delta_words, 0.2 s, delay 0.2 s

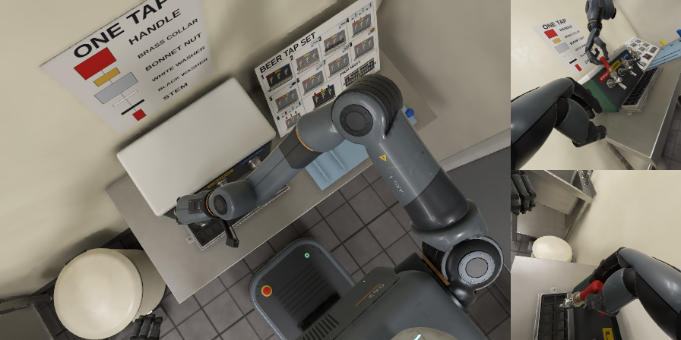R -150 1050 81, 0 100 -1, -100 0 -2, 16, tips 17 30 123, 25 63 124, 6 62 124, -13 40 59. L -258 1130 -200, 6 84 53, -6 54 -84, 22, tips 17 -27 123, 25 -66 124, 6 -66 125, -14 -66 121. Base. Camera 2107, 0 98 19, 100 0 0

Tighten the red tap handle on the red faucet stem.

R left 3 up 2 away 1 tipaway 1 cw 51 close 15t501513496i499494498m500496498r500501498 L left 1 open 1t500501500i500500500m500500500r500500500 B500500500
